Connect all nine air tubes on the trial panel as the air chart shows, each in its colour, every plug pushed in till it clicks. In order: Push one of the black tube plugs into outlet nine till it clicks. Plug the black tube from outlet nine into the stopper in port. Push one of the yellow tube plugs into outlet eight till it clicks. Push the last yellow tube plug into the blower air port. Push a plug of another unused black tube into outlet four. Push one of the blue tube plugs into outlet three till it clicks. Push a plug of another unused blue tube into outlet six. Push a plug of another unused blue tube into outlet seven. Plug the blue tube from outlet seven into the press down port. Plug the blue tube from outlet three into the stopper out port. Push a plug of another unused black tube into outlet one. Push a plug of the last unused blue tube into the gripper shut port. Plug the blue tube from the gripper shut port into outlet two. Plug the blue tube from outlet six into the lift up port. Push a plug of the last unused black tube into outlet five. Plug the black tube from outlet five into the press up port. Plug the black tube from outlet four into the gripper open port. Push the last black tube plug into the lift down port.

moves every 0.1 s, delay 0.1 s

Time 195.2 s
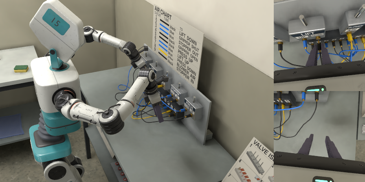C531 R533732572527596508528501404046e479685503 L522742696545587521541501409014e426676717

L506500503
L507500503
L508500503
L510500504
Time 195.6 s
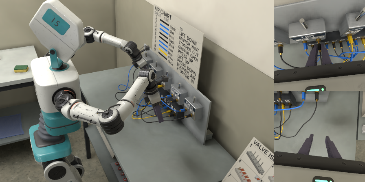C531 R533732572527596508528501404046e479685503 L525742697545587520540501408014e427677716

L510500504
L510500505
L511500505
hold
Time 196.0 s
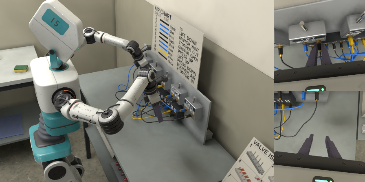C531 R533732572527596508528501404046e479685503 L526742698544588520540501408014e428678715

L506500503
L502500501
L498500500
L497500499
